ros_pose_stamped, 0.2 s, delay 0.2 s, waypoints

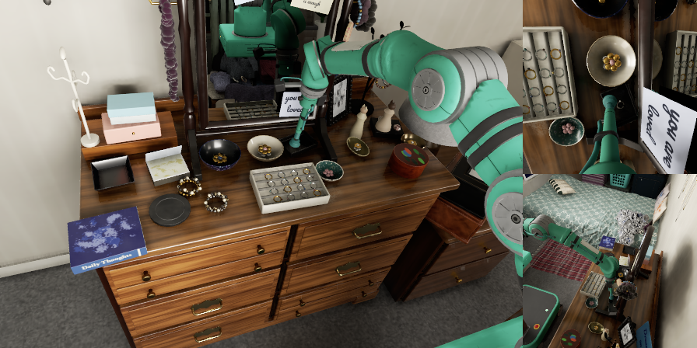R 85 -754 40, 0 -15 -99, 5 -99 15, 40. Camera 505 -9 739, -28 -65 -71, -95 31 9
pose: {position: {x: 0.0852, y: -0.7535, z: 0.0403}, orientation: {x: 0.997, y: 0.026, z: -0.003, w: 0.077}}
gripper: {position: 0.0400}

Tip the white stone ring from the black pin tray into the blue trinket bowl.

pose: {position: {x: 0.0839, y: -0.7638, z: 0.0080}, orientation: {x: 0.998, y: 0.027, z: -0.002, w: 0.051}}
gripper: {position: 0.0000}
